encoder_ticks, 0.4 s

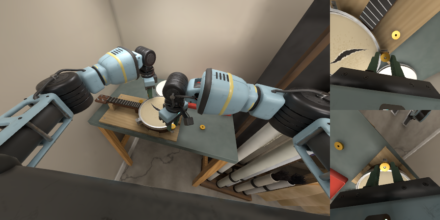R joints 106 11 -91 93 -96 89 32, 451 17 75, 0 0 -100, -77 64 0, 31. L joints 104 16 -82 52 81 -90 -31, 641 163 75, -1 0 -100, 92 40 -1, 31. Torso joints 451. Base. Camera 165 11 501, 65 9 -75, 14 -99 0
3250,2168,1018,3105,957,3058,2412,31,3228,2231,1116,2637,2968,1018,1692,31,451,0,0,2048

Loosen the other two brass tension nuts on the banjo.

3226,2169,1042,3106,938,3075,3033,31,3231,2230,1101,2635,2977,1025,1068,31,452,0,0,2048
